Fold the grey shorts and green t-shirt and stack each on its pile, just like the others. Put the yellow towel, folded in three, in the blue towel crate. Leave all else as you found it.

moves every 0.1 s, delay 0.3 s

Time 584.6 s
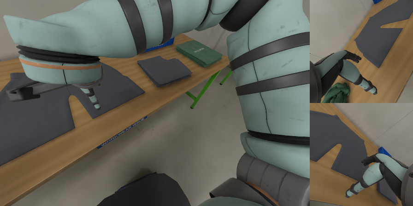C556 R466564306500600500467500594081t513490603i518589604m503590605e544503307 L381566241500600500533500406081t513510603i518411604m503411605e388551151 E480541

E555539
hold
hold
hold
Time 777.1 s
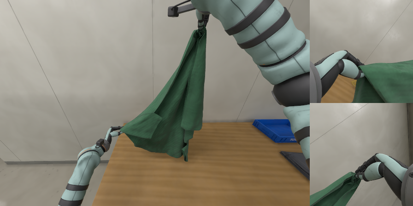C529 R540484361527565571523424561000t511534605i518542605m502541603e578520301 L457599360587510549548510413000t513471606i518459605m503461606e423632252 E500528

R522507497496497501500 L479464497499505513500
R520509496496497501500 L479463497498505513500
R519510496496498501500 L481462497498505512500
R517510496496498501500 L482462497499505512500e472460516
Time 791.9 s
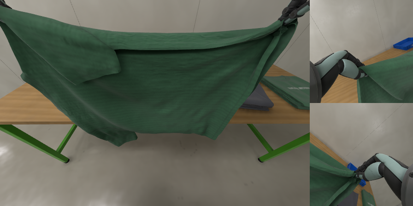C544 R568506320508588546514453587000t511535604i518542605m502541604e619520256 L427507318546583531502534406000t512471606i518459605m504461606e371528240 E500528

R499522501494499501500 L498530502498500502500
R500522501494500501500 L497530501498500501500e506481475
R500522501494500501500 L497530501498500501500e505488484
R499522501494499501500 L497530501498500501500
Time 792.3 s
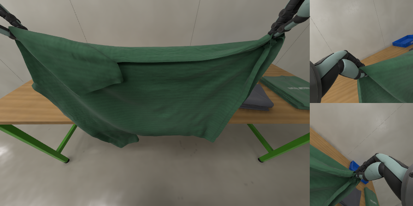C544 R568514321506591541514458590000t511535604i518542605m502541604e621522255 L426516319546584529501532405000t512471606i518459605m504461606e371525231 E500528

R499521502494499501500 L497531502497500501500
R499521501495500500500 L498529502497500501500
R499517500496500500500 L498524501498500501500
R500512500496500501500 L498517500499500501500
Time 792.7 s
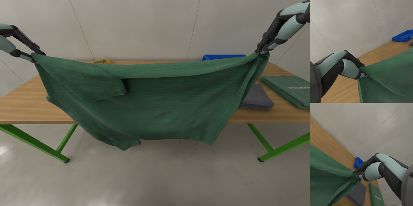C544 R567524321504594533514467593000t511535604i518542606m502541604e622524254 L425530320544586527501529404000t512471606i518459605m503461606e373518222 E500528

R500506499 L499508499
L500502498
hold
hold
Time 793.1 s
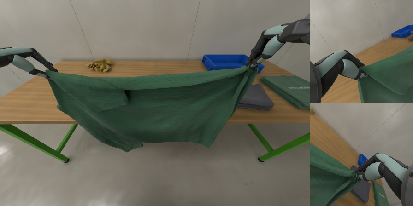C544 R567531322504596527513473595000t511535604i518542606m502541604e622526254 L425540321543587524500527404000t512471606i518459605m503461606e373518222 E500528

hold
hold
B504500500
B513501500
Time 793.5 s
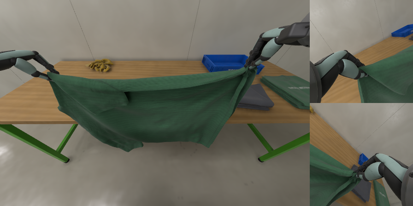C544 R567533322503597525514474596000t511535604i518542606m502541604e622526254 L424542321543587524500526404000t512471606i518459605m503461606e373517222 E500528

B523501500
B533502500
B542502500
B550502499
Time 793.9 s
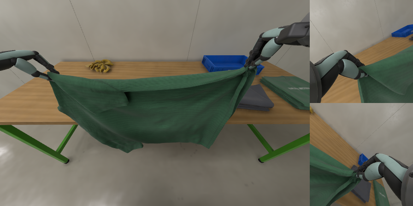C544 R567532322503597526514474596000t511535604i518542606m502541604e622526256 L424542322543587524500527404000t512471606i518459605m503461606e373518224 E500528

B555503499
B559503500
B560503500
B560503500
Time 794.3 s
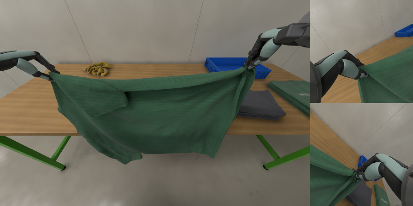C544 R567533322503597525514474596000t511535604i518542606m502542604e622526255 L424542322543587524500526403000t512471606i518459605m503461606e373518223 E500528

B559503500
B555503500
B549502499
B542502499
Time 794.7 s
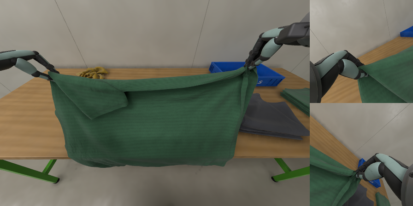C544 R567533322503597525514475596000t511535604i518542606m502542604e622526254 L424542321543587524500526403000t512471606i518459605m503461606e373518222 E500528

B534502500
B524501500
B514501500
hold
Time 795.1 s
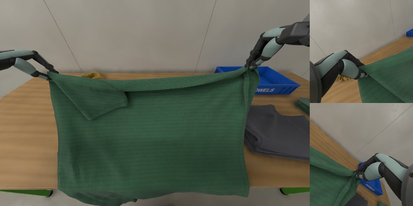C545 R567533321503597525514475596000t511535604i518542606m502542604e622526253 L424542321543587524500526403000t512471606i518459605m503461606e373517220 E500528

hold
hold
hold
hold
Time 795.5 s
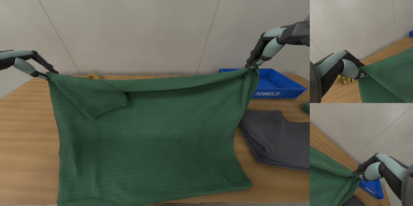C545 R567532321503597525514475596000t511535604i518542606m502542604e622526253 L424542321543587524500526403000t512471606i518459605m503461606e374517220 E500528

hold
hold
hold
hold
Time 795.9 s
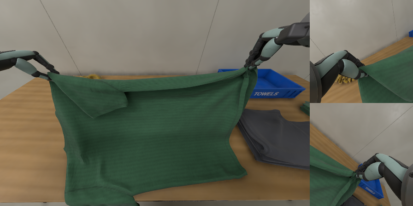C544 R567533322503597525514474596000t511535604i518542606m502542604e622526255 L424542322543587524500526403000t512471606i518459605m503461606e373518222 E500528

hold
hold
hold
hold
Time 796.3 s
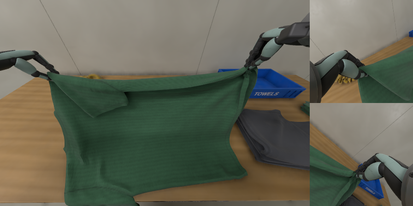C544 R567532322503597525514474596000t511535604i518542606m502542604e622526255 L424542321543587524500526404000t512471606i518459605m503461606e373517222 E500528

hold
hold
hold
hold
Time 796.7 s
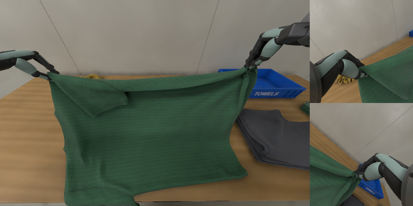C544 R567533322503597525514475596000t511535604i518542606m502542604e622526254 L424542321543587524500526403000t512471606i518459605m503461606e373517222 E500528

hold
hold
hold
hold
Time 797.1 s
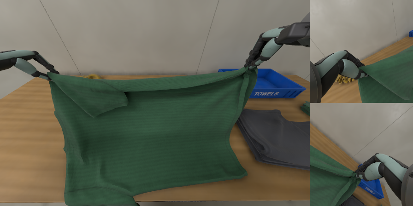C544 R567533322503597525514474596000t511535604i518542606m502542604e622526254 L424542321543587524500526404000t512471606i518459605m503461606e373518222 E500528

hold
hold
hold
hold
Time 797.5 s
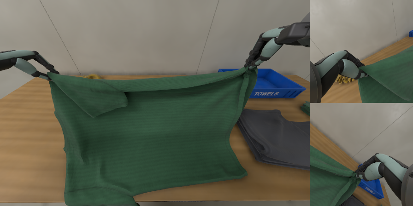C544 R567533322503597525514474596000t511535604i518542606m502542604e622526254 L424542321543587524500526404000t512471606i518459605m503461606e373518222 E500528

hold
hold
hold
hold
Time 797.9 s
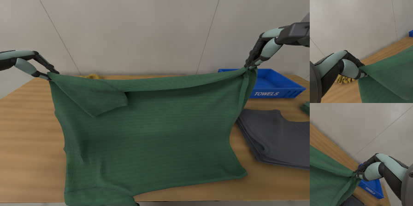C544 R567533322503597525514474596000t511535604i518542606m502542604e622526254 L424542321543587524500526404000t512471606i518459605m503461606e373518222 E500528

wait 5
R500501503 L500500503
R501503507501499500500 L500501509501500501500
R501506511 L500502514502499501500
R500507513502499500500 L500503516502499502500
R500508515503499499500 L501504518502499502500
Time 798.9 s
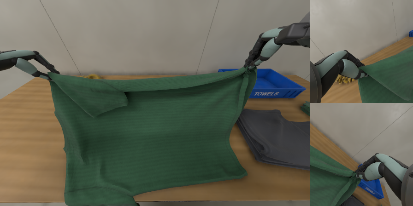C544 R567533322503597525514474596000t511535604i518542606m502542604e622526255 L424542322543587524500526404000t512471606i518459605m503461606e373518223 E500528

R501509517502499499500 L500504520502499502500
R501510519502498500500 L501504521502500502500
R501511520503498500500 L501506522503500502500
R501511520503499500500 L501506523503499503500
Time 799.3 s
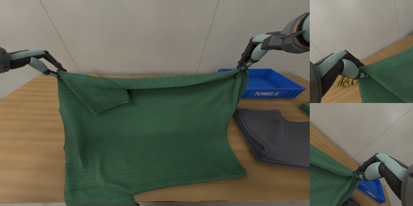C544 R567537329503596528512472595000t511535604i518542606m502542604e622529257 L425545330540588526501529404000t512471606i518459605m503461606e370529233 E500528

R501511520503499500500 L501505523503499503500
R501511520503498499500 L501505522503499502500
R501511520503498499500 L501506521502499502500
R501510521503498500500 L501506521502499502500
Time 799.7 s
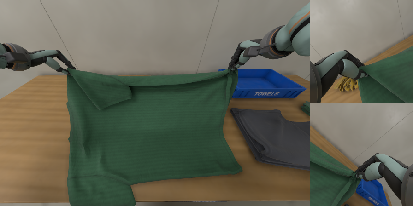C544 R567542338503595531510469595000t511535604i518542606m502542604e621534261 L425548340537588529500532405000t512471606i518460605m504461606e370540246 E500528

R501510521503498500500 L500506521503499501500
R501511520503498500500 L500506521503499501500
R500510520503498500500 L500506520503500501500
R501510521503498500500 L500506520503500501500
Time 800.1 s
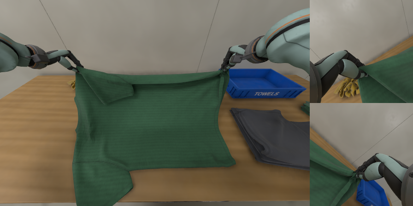C544 R568548348503594534506465594000t511535604i518542606m502542604e619539265 L425551351534588532500534406000t512471606i518460605m504461606e373546255 E500528

R501510521502498500500 L500506520503499501500
R501510520502498500500 L500505519
R501509519503498500500 L500505517502499501500
R500507517 L500504515503500501500
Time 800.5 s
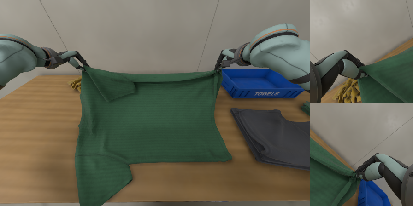C544 R568553358501593538503462592000t511535604i518542605m502542604e617544269 L425554361533587536500538407000t512471606i518460605m504461606e377551262 E500528

R500506514502499500500 L500504513
R500505512502499500500 L500503510502499500500
R501504509502499500500 L500502507
R501501504 L500500504501500501500
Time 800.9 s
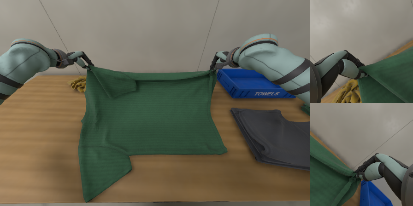C545 R568558367500592540501460592000t511535604i518542605m502542604e613549273 L425557369531587539500541409000t512471606i518460605m504461606e381555268 E500528

hold
L500498498
hold
hold
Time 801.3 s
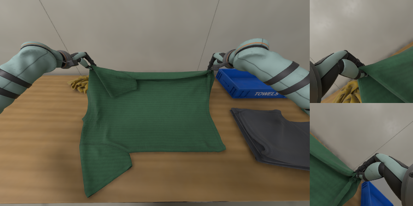C545 R568560372500591542500458591000t511535604i518542605m502542604e612551275 L425559374531586540500542409000t512471606i518460605m504461606e383557270 E500528

hold
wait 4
R500502502 L500502502
R500506506 L500506505
R500509508 L500509507
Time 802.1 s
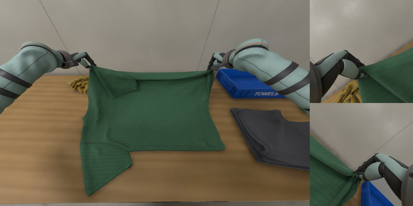C544 R568560372500591542500458591000t511535604i518542605m502542604e612551275 L425559374530586541500543409000t512471606i518460605m504461605e383557270 E500528

R500510509501500500500 L500511508501499501500
R500512510 L500513509
R501514511502500500500 L501515510501499501500
R500516512 L500517512501499502500
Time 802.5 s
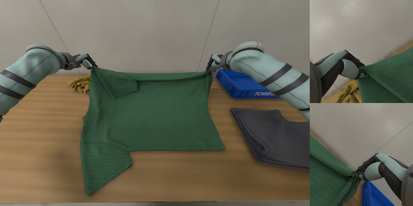C544 R568563375500591542500458591000t511535604i518542605m502542604e611552276 L425562376531586540500542409000t512471606i518460605m504461605e385558272 E500528

R500517513 L500518512
R500518513501500500500 L500518512501499501500
R500518513502500500500 L500518512502499501500
R501518512 L501518511502499501500
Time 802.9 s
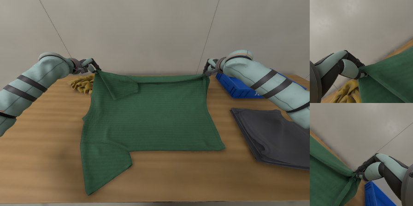C544 R568570380500590544500456590000t511535604i518542605m502542604e608557278 L424570381528586542501544410000t512471606i518460605m504461605e388562274 E500528

R501518512502500499500 L501518511501499502500
R500518512 L500517511501499502500
R500518511502500500500 L500518511502499502500
R500518511503500500500 L501519511503499502500
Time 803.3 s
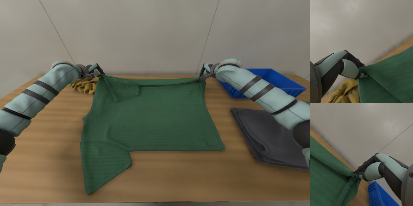C545 R568579387499589545500455589000t511535604i518542605m502542604e604561281 L424579387527586544501545411000t512471606i518460605m504461605e392566277 E500528

R500519511 L501519511503499502500
R500519511502500500500 L500519510502499502500
R500519510502500500500 L500518509502499502500
R500518509502500500500 L501518508502499502500
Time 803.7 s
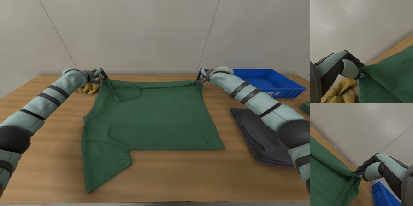C545 R568588393500588547499453588000t511535604i518542605m502542604e599566283 L424588393524586546501547412000t512471606i518460605m504462605e398570280 E500528

R500517508 L501517507501498502500
R500514506 L501515506
R500512505 L501513505500499502500
R500510504 L501510503
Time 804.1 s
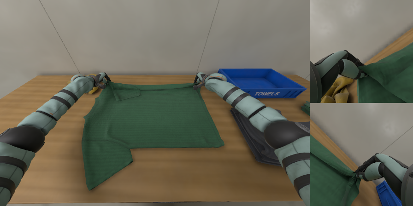C545 R568597398500587549499451587000t511535604i518542605m502542604e593570286 L424597398521585549500550413000t512471606i518460605m504462605e404573283 E500528

R500507502 L501508501500499501500
R500503500 L500503499
R500500498
hold
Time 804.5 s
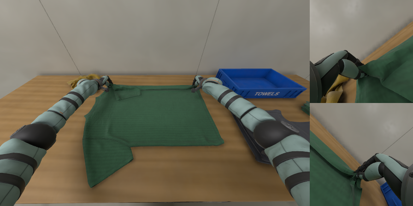C545 R568604401500587550499450587000t511535604i518542605m502542604e588572287 L424604402518585549501550413000t512471606i518460605m504462605e410574286 E500528

hold
hold
L501498497
R500498496501500500500 L501498495
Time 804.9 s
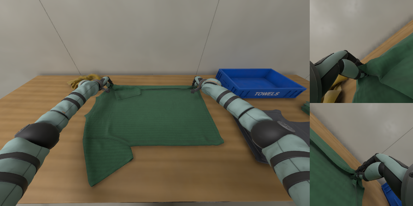C545 R568605402500587550499450587000t511535604i518542605m502542604e587572288 L424606402517585549501550413000t512471606i518460605m504462605e412574287 E500528

R500498492 L501497491501500500500
R500498488502500500500e509504494 L501497488502500500500
R500498485503500500500e512506492 L501497485503500500500
R500498484503500500500 L502497483503500500500e484509488
R500498484503500501500 L502497482503501500500
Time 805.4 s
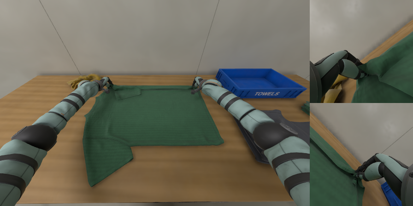C545 R568605401500586550499450586000t511535604i518542605m502542604e589573287 L424606401517585550501550413000t512471606i518460605m504462605e410575286 E500528

R501498484503500501500 L501497483503501500500
R500498484503500500500 L501497484503500500500
R500498485502500500500 L501498485503500500500
R500498488502500500500 L501498488
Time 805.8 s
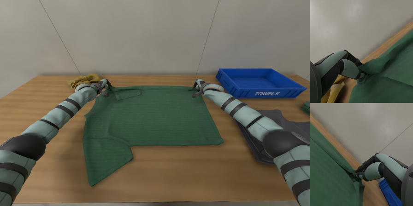C545 R568604394499584555500445584000t511535604i518542605m502541604e596577282 L424605394517583554501554416000t512471606i518460605m504462605e402579280 E500528

R500499492 L500498492501500500500
hold
hold
R500498499
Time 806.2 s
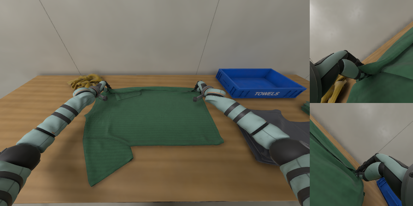C545 R568604388500582557499443582000t511535604i518542605m502541604e600581277 L425604389517581556501557418000t512471606i518460605m504462605e398585274 E500528

L501498498
hold
hold
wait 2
R500495502 L500495501
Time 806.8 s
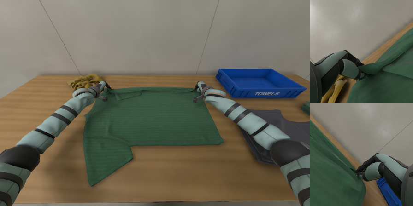C545 R568604388500582557499443582000t511535604i518542605m502541604e601581276 L425605389517581557501557418000t512471606i518460605m504462605e398585273 E500528

R500492505 L499491505
R500490508499500500500 L499490508499501500500
R501491510498500500500 L500490509498501501500
R500493510498500501500 L500493509498500501500
R500494510498500500500 L501495509498500500500
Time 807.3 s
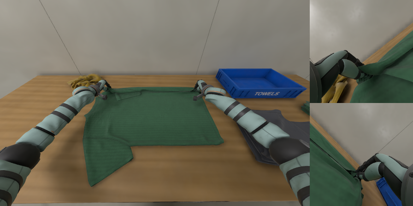C545 R568603390500582557499443582000t511535604i518542605m502541604e600580278 L424603391517581556501557418000t512471606i518460605m504462605e398584275 E500528

R500497510498500500500 L501498509498500500500
R500500510498500500500 L500501509498500500500
R500503509498500500500 L500504509497500500500
R500504508498500500500 L501506508497500500500
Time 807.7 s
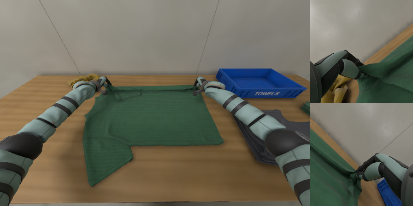C545 R568601395500584555499445584000t511535604i518542605m502541604e596575282 L424601395517582554500555416000t512471606i518460605m504462605e401578279 E500528

R501505507498500500500 L501507506
R500505504 L500505504499499500500
R500502501
R500499499
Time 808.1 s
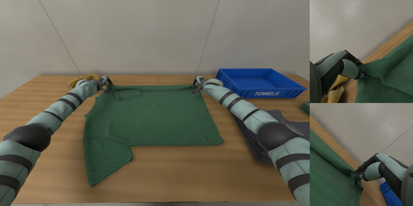C545 R568603400499586551499449586000t511535604i518542605m502542604e591573286 L424604400518585550500551414000t512471606i518460605m504462605e406574285 E500528

L501498497
hold
hold
hold
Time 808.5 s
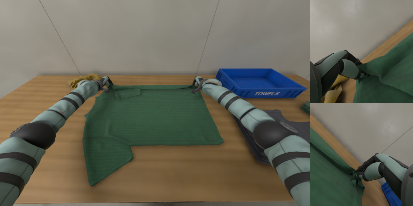C545 R568604401499586551499449586000t511535604i518542605m502542604e588572287 L424605402517585550500550414000t512471606i518460605m504462605e410573287 E500528

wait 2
L501498496t504470486i497517491m501508495
Lt502485493i499504497m500497498
Lt501503498i500488501m500487500
Lt501510499i500486500m500479502
Lt501512500i500482500m501482500
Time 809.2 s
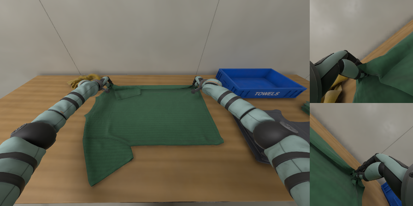C545 R568604401499586551499449586000t511535604i518542605m502542604e588572287 L424606402517585550500550414000t512471606i518460605m503462605e410573287 E500528

Lt500509501i500488500m500491500
Lt500503500i500494500
Li500499500
hold
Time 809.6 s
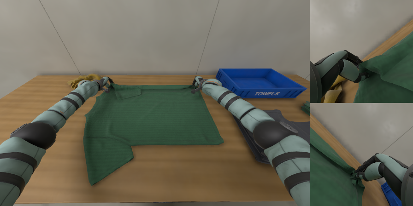C545 R568604401499586551499449586000t511535604i518542605m502542604e588572287 L424606402517585550500550414020t513477604i518447605m503443606e410573287 E500528

hold
Li500501500
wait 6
L496496495499501500500
L490494493499501499500
L486491491498501498500
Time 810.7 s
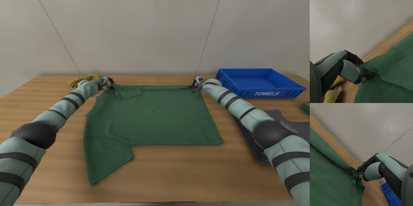C545 R568604401499586551499449586000t511535604i518542605m502542604e588572287 L424606402517585550500550414026t513480604i518442605m503441605e410573287 E500528

L484489489497501498500
L487488488496503500500
L490486487495506501500
L493485486494508502500
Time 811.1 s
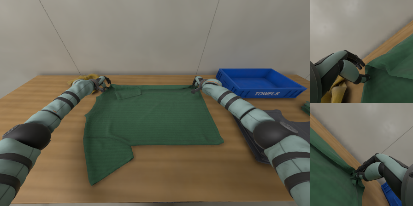C545 R568604401499586551499449586000t511535604i518542605m502542604e588572287 L419604400519586547500548412026t513480604i518442605m503441605e407572285 E500528

L495484484494510503500
L495483483494511503500
L496482482493510503500
L497482481493509503500
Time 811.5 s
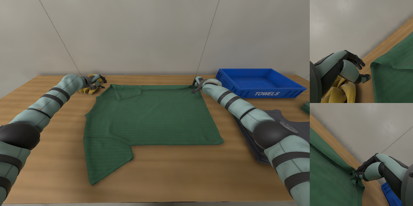C545 R568604401499586551499449586000t511535604i518542605m502542604e589572287 L415599394522590538490541409026t513480604i518442605m503441605e402569283 E500528

L498483482494509503500
L499485484495508502500
L500488487496506502500
L501493492
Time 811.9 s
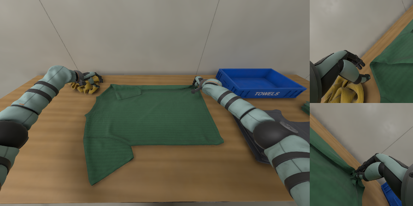C545 R568604401499586551499449586000t511535604i518542605m502542604e589572287 L413592387522594525475531408026t513480604i518442605m503441605e398565282 E500528

hold
hold
hold
hold
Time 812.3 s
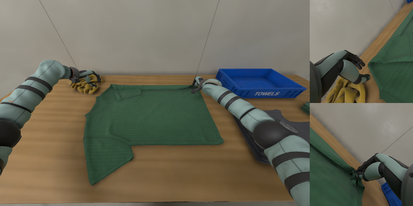C545 R568604401499586551499449586000t511535604i518542605m502542604e589572287 L412588383521596520467526409026t513480604i518442605m503441605e396562281 E500528

hold
hold
L501498498
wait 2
L509497497499498500500t500503500i500496500m500497500e501496501
L518498495498495501500t500509500i500491500m500491500
L523498494497492502500
L526499494496491502500
L530499494495489502500
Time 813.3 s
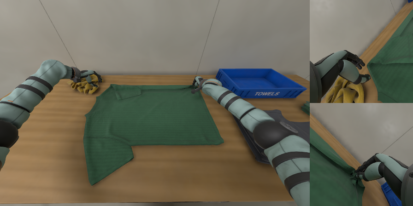C545 R568604401499586551499449586000t511535604i518542605m502542604e589572287 L415588382521596519470525408029t513481604i518440605m503439606e395561280 E500528

L532500495495488503500
L531501495495488503500
L530501494495487503500
L528502495494487503500
